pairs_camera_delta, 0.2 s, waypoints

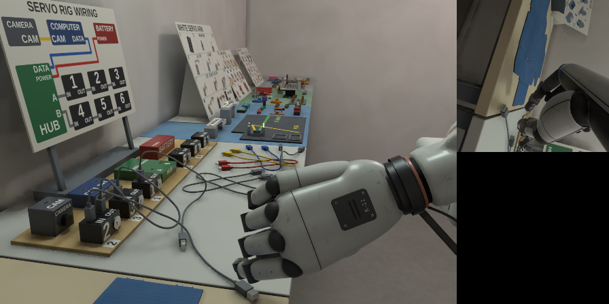R 34 133 523, -55 33 77, -76 17 -62, 3, tips 29 46 177, 30 86 178, 8 53 98, -14 52 85, -30 52 80. Base. Camera 344, 1 -96 -28

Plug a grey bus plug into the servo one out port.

position x=-6 y=+17 z=+12 rotation rx=+0.3 ry=+0.3 rz=+0.0 grip=+1 thumb thumb_x=+0 thumb_y=+0 thumb_z=+0 middle middle_x=+0 middle_y=+0 middle_z=+0 ring ring_x=+0 ring_y=-1 ring_z=+1 little little_x=+1 little_y=+0 little_z=+0 | base forward=+0 left=+0 turn_left=+0.0
